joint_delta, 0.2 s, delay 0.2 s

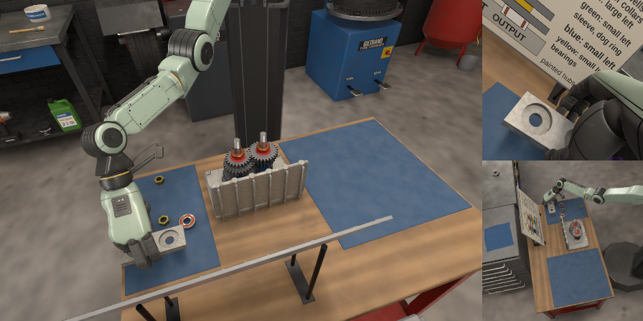R joints 13 49 39 27 -63 -50, 830 -72 86, -1 -1 -100, 86 51 -1, 52, tips 20 20 149, 31 91 150, 8 91 150, -14 51 68. Torso joints 667. Base. Camera 1082 241 666, -68 -20 -70, -23 97 -6

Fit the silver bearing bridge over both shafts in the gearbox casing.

R500504481504512492485t502531493i499484497m499485496r500500500 T538 B500500500
